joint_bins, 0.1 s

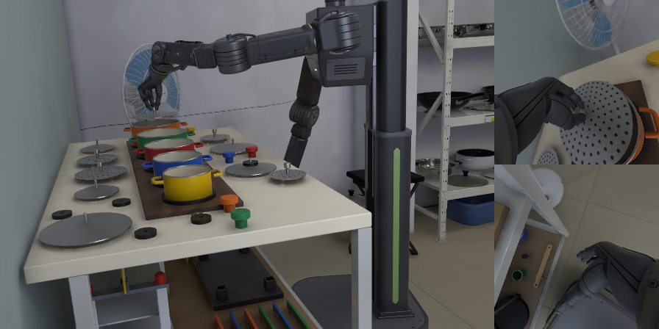R joints 7 21 -54 22 131 -13 23, 276 -277 441, 27 73 -63, 10 -68 -73, 81, tips 13 -10 103, 18 89 104, 3 90 105, -11 90 102, -24 88 86. L joints 81 8 -79 58 71 -58 11, 657 -50 986, 0 1 -100, -77 64 0, 8, tips 12 -28 104, 20 -48 105, 5 -50 105, -9 -36 47, -18 -35 43. Torso joints 730. Base. Camera 352 1622 1177, 0 -97 -24, -100 1 -6

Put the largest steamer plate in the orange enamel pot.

128 128 128 128 128 128 128 255 128 128 128 128 128 128 128 128 128 128 128 128 128 128 128 125 128 127 127 126 131 128 0 128 128 128 128 128 128 128 128 128 128 128 128 128 128 128 128 128 128 128
